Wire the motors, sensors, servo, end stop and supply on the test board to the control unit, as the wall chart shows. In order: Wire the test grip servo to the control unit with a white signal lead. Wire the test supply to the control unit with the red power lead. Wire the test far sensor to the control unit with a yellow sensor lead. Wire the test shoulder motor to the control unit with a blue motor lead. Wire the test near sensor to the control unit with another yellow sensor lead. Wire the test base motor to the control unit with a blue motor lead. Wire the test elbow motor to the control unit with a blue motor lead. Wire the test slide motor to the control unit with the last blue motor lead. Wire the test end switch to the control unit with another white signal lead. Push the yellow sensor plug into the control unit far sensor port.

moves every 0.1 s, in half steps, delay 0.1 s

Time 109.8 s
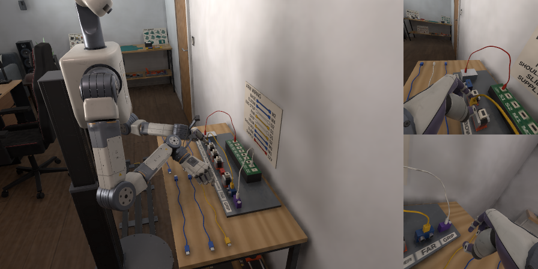C528 R501675471537593493567468433013t515527624i515567625m507543574r490540566l478539559e425642419 L500676563569571515522500402005t514467624i516440625m507455563r490457555l478458550e397648565

R480488477474480517500
R481488481476480516500
R484490485481484513500
R488494490487490509500
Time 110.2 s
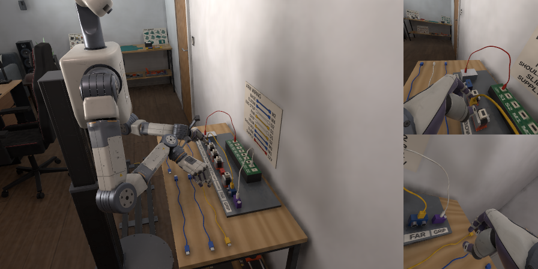C528 R496672466528594481580466450013t515527624i515567625m507543574r490540566l478539559e427639412 L500676563569571515522500402005t514467624i516440625m507455563r490457555l478458550e397648565

R494498494492494504500
hold
hold
hold
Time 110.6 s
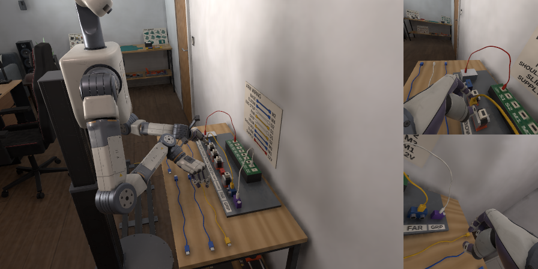C528 R495671465525594477584466456013t515527624i515567625m507543574r490540566l478539559e428638410 L500676563569571515522500402005t514467624i516440625m507455563r490457555l478458550e397648565

B500496500
B501485500
B501470500
B500456500
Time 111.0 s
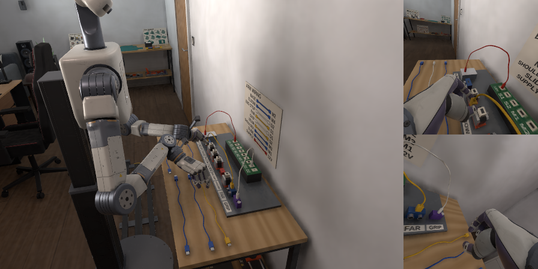C528 R495671462526594476583466456013t515527624i515567625m507543574r490540566l478539559e429638408 L500676561569571515522499402005t514467624i516440625m507455563r490457555l478458550e398648562

B500448500
B500444500
B500447500
B501455500
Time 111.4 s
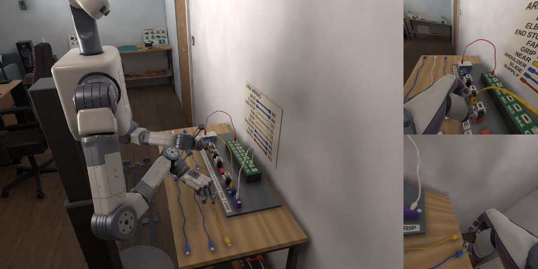C528 R501672438525594477583467456013t515527624i515567625m507543574r490540566l478539559e433638387 L506676536569571516522500402005t514467624i516440625m507455563r490457555l478458550e402648542

B500469500
R500498506 B499484500
hold
L498500508
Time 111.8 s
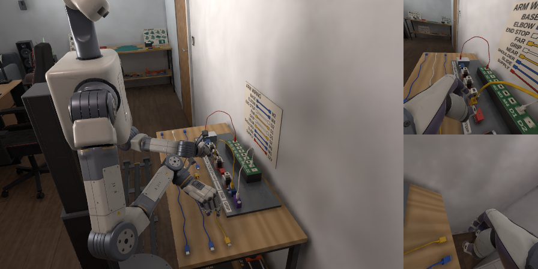C528 R503672426525594477584467456013t515527624i515567625m507543574r490540566l478539559e436638372 L508676524569571516522501402005t514467624i516440625m507455563r490457555l478458550e406648527

hold
hold
hold
hold
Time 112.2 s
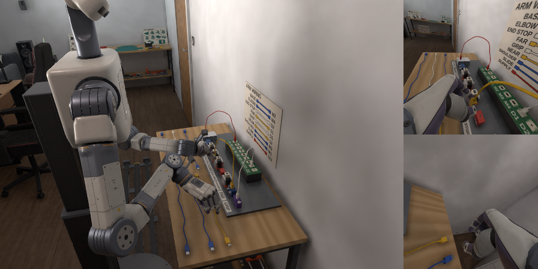C528 R503671428525594477583466456013t515527624i515567625m507543574r490540566l478539559e436638373 L508676526569571515522500402005t514467624i516440625m507455563r490457555l478458550e406648528

hold
hold
hold
hold
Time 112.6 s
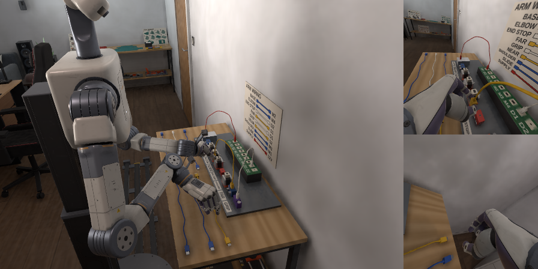C528 R503671427526594477583466456013t515527624i515567625m507543574r490540566l478539559e436638373 L508676526569571515522500402005t514467624i516440625m507455563r490457555l478458550e406648527

L499500502
L495498515
L487498536t501490497i502511496
L478496564
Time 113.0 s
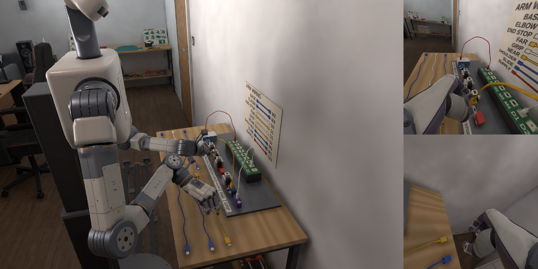C528 R503671427525594477583467456013t515527624i515567625m507543574r490540566l478539559e436638373 L508676528569571515522500402005t514467624i516440625m507455563r490457555l478458550e405648528

L470494589e460492563
L466492603e454486574
L467492607e454482574
L477494608e462478570
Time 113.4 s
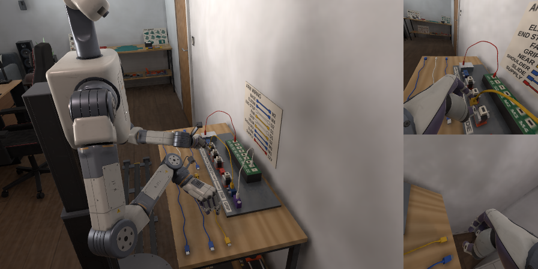C528 R503671427525594477583467456013t515527624i515567625m507543574r490540566l478539559e436638373 L502675545569571515522500402005t514468624i516441625m507455563r490457555l478458550e398646539

L493494609e480478565
L527494596e513484552
L561496582e548492536
L589496557t502487497e577498515
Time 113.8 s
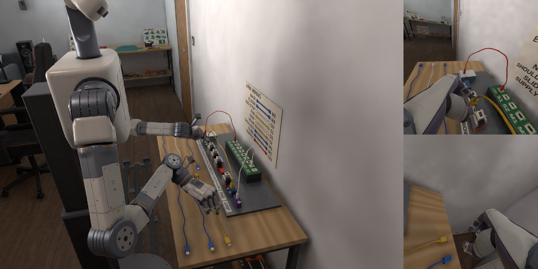C528 R503671427526594477583466456013t515527624i515567625m507543574r490540566l478539559e436638373 L503674565569571515521500402005t513468624i516441625m507455563r490457555l478458550e394642551

L603498538t502485496i502513496e594498500
L609498526t502482494i502515494e601496492
L610498524t503480493i503518493e604490490
L606500522t504479492i504520491e602486488
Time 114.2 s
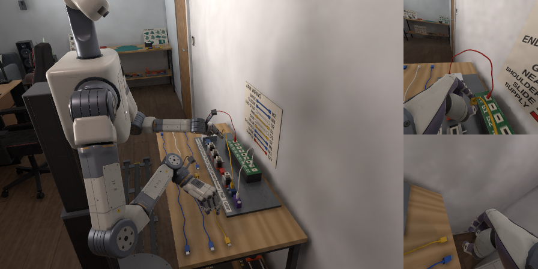C528 R503671427525594477583466456013t515527624i515567625m507543574r490540566l478539559e436638373 L523674573569571515522500402004t513467624i516441625m507455563r490457555l478458550e411642553

L598504520t504477491i504522490e596480486
L579514516e578482486
L553526510t506477492e554486487
L526536504t509478492e528494490
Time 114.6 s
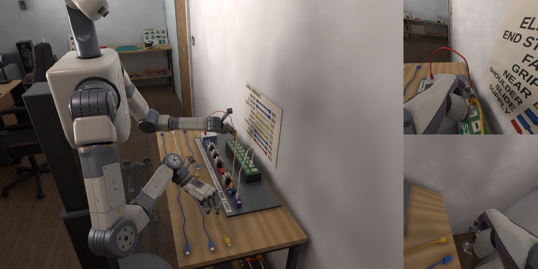C528 R503671427525594477583467456013t515527624i515567625m507543574r490540566l478539559e436638373 L541675577569571515522500402001t509465623i522442625m507455563r490457555l478458550e430638551

L506536500
L498528499t511482494i497518492
L498518499t511489497i496512496
Lt511491498i497509497
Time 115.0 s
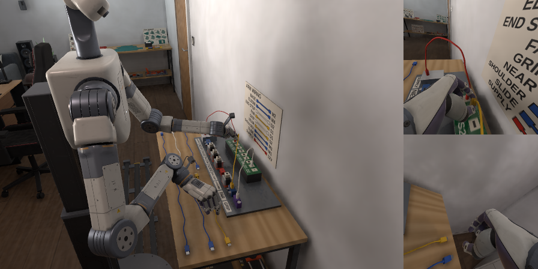C528 R503671427525594477583467456013t515527624i515567625m507543574r490540566l478539559e436638373 L543682578569571515522500402003t511467624i517441625m507455563r490457555l478458550e433638549

Lt507488497i501508498
Lt502488496
Lt500488496i501509497
hold
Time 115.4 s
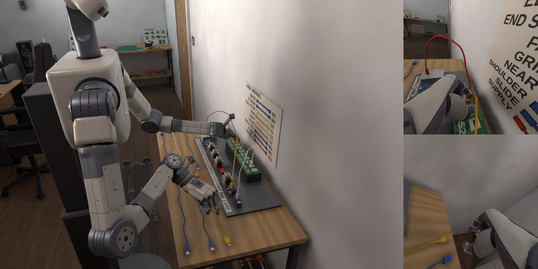C528 R503671427525594477583467456013t515527624i515567625m507543574r490540566l478539559e436638373 L543682578569571515522500402005t518467624i516440625m507455563r490457555l478458550e433638549

hold
Lt500490497
L500502500501500504500
L497504501500500513500
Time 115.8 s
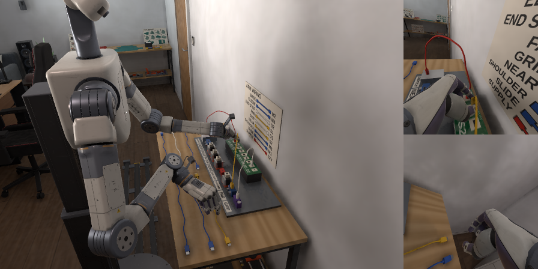C528 R503671427525594477583467456013t515527624i515567625m507543574r490540566l478539559e436638373 L543682578569571515522500402005t516467624i516440625m507455563r490457555l478458550e433638549

L497508501499500516500
L499510502500500515500
L499512502501500511500
L499510502
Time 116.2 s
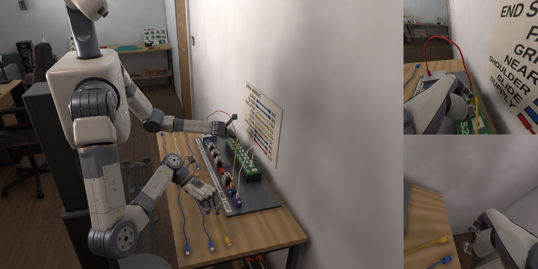C528 R503671427525594477583467456013t515527624i515567625m507543574r490540566l478539559e436638373 L542684578562577516522502402005t516467624i516440625m507455563r490457555l478458550e436637548

L500510500
L500508500
L500508500
L499508502t500490497i502511496
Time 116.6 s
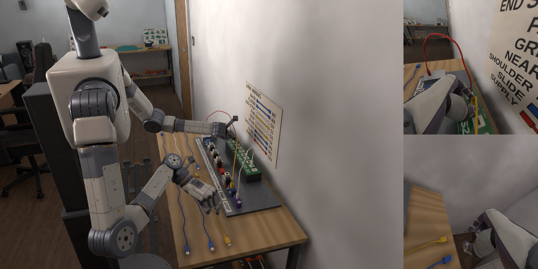C528 R503671427525594477583467456013t515527624i515567625m507543574r490540566l478539559e436638373 L542686578561578516521503402005t516467624i516440625m507455563r490457555l478458550e437637548

L500508500
Lt500488496i502511496
Lt500485496i502513496
Lt500482495i502515495
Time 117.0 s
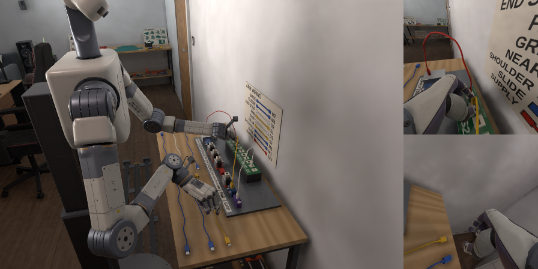C528 R503671427526594477583466456013t515527624i515567625m507543574r490540566l478539559e436638373 L542687578561578516522503402005t516468624i516441625m507455563r490457555l478458550e437637547

Lt501480493i503517493
Lt501478492i504520492
Lt501476491i504522491
Li502522490
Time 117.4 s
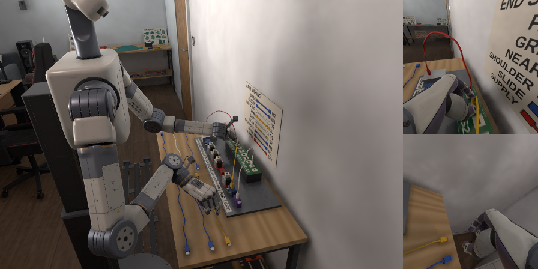C528 R503671427526594477583467456013t515527624i515567625m507543574r490540566l478539559e436638373 L542687578561578516521503402004t515467624i519441625m507455563r490457555l478458550e437637547

hold
hold
hold
hold
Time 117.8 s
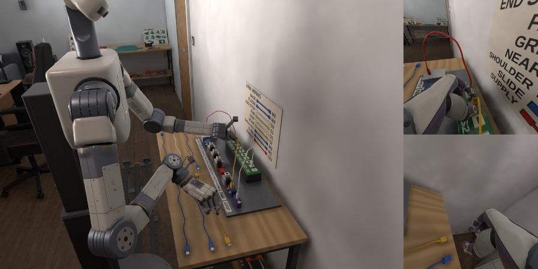C528 R503671427526594477583467456013t515527624i515567625m507543574r490540566l478539559e436638373 L542687577561578516521503402004t515467624i522442625m507455563r490457555l478458550e437637547

L499500504t502476490
L499496504
L498496508501500496500t503476491
L498498508502500492500t506481493i497519492
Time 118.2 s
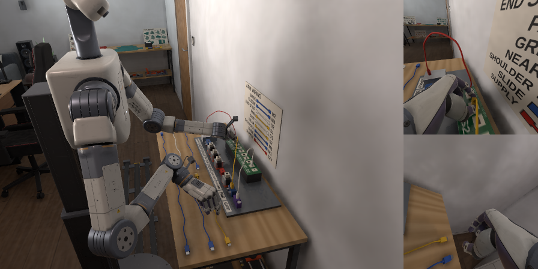C528 R503671427525594477583467456013t515527624i515567625m507543574r490540566l478539559e436638373 L542686578561578516522503402002t511465623i522442625m507455563r490457555l478458550e437637547

L499502504502500492500t510489497i496512495
L500506500t510491498i497510497
L501510498t507489497i500509497
L500510500t503488496i501508497
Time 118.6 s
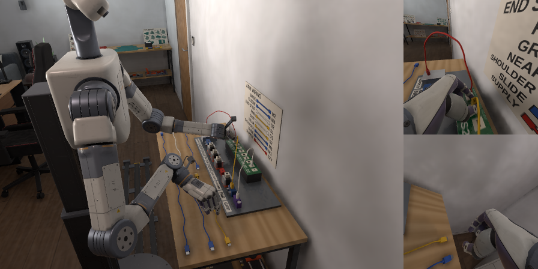C528 R503671427526594477583466456013t515527624i515567625m507543574r490540566l478539559e436638373 L542686579564575517522503402005t517468625i516441625m507455563r490457555l478458550e435637548

Lt500486495i501511496
Lt500484495i502514495
Lt500482494i503516494
Lt500479493i503518493
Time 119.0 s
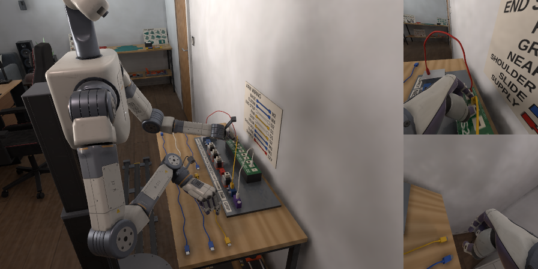C528 R503671427526594477583466456013t515527624i515567625m507543574r490540566l478539559e436638373 L542687579564575517522503402004t518467624i516441625m507455563r490457555l478458550e435637548

Lt501477492i504520492
L499504502t501476491i504521491
L499498502i503522491
L502492501499500504500t501477491
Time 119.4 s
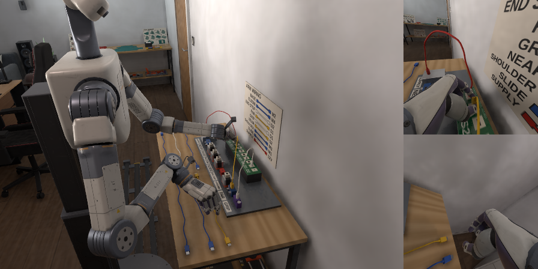C528 R503671427526594477583467456013t515527624i515567625m507543574r490540566l478539559e436638373 L542687578564575516522503402004t516466624i521441625m507455563r490457555l478458550e435637548

L503490499498500508500t504481493i498520491
L504494495498500508500t506488497i495513495
L501502496t508491498i496510496
L501508498i499510496
